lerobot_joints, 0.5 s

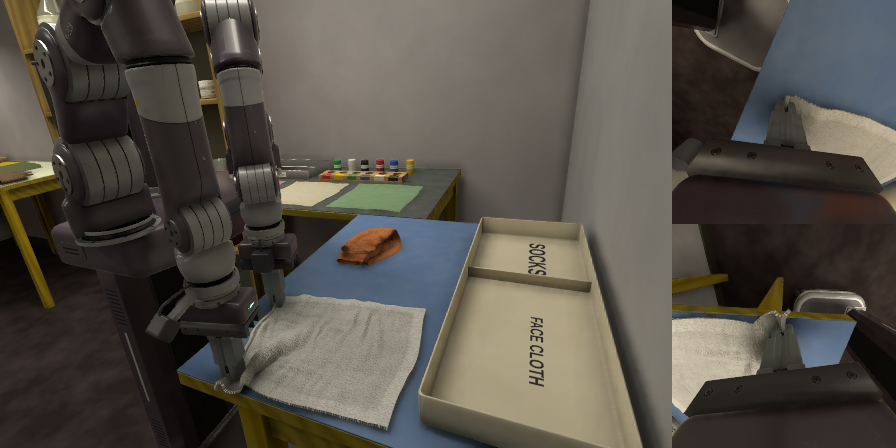R joints 13 23 30 126 4 1 -120, 304 -244 815, 0 0 -100, -97 -23 0, 4. L joints -51 24 36 105 -1 15 -20, 260 -63 815, 0 0 -100, 95 30 0, 3. Torso joints 671. Base. Camera 657 -560 1188, -43 83 -35, 90 43 -9
{"right_j1.pos": 12.5, "right_j2.pos": 23.1, "right_j3.pos": 30.0, "right_j4.pos": 125.5, "right_j5.pos": 4.0, "right_j6.pos": 1.5, "right_j7.pos": -119.7, "right_grip.pos": 4, "left_j1.pos": -51.5, "left_j2.pos": 23.8, "left_j3.pos": 35.7, "left_j4.pos": 105.4, "left_j5.pos": -0.7, "left_j6.pos": 15.2, "left_j7.pos": -20.3, "left_grip.pos": 3, "t1.pos": 671.2, "forward.pos": 0.0, "left.pos": 0.0, "turn_left.pos": 0.0}

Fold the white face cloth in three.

{"right_j1.pos": 9.0, "right_j2.pos": 14.9, "right_j3.pos": 33.0, "right_j4.pos": 131.7, "right_j5.pos": 7.0, "right_j6.pos": 0.5, "right_j7.pos": -112.2, "right_grip.pos": 2, "left_j1.pos": -49.3, "left_j2.pos": 17.6, "left_j3.pos": 36.3, "left_j4.pos": 111.6, "left_j5.pos": -0.2, "left_j6.pos": 14.7, "left_j7.pos": -31.6, "left_grip.pos": 1, "t1.pos": 671.0, "forward.pos": 0.1, "left.pos": 0.0, "turn_left.pos": 0.0}
